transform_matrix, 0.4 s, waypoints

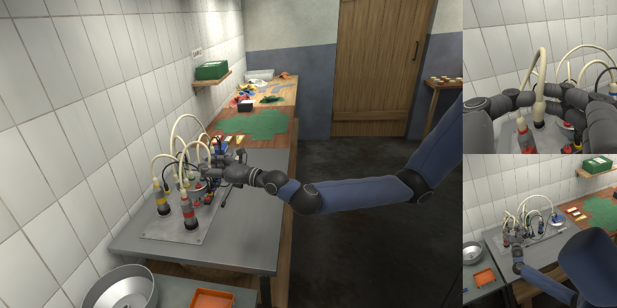R 913 -487 270, 76 -64 4, -61 -75 -26, 7, tips 0 -17 156, 15 10 158, -15 16 159. Base. Camera 883 288 701, -8 -88 -47, -98 15 -12
matrix: -0.199 -0.614 0.764 0.913 -0.171 -0.746 -0.644 -0.487 0.965 -0.259 0.043 0.270; gripper: 0.007; thumb: 0.000 -0.017 0.156; index: 0.015 0.010 0.158; middle: -0.015 0.016 0.159
base: 0.000 0.000 0.000

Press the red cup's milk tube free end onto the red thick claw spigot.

matrix: -0.051 -0.740 0.670 0.916 -0.145 -0.659 -0.738 -0.586 0.988 -0.135 -0.073 0.270; gripper: 0.000; thumb: 0.000 -0.007 0.151; index: 0.015 0.004 0.155; middle: -0.015 0.004 0.154
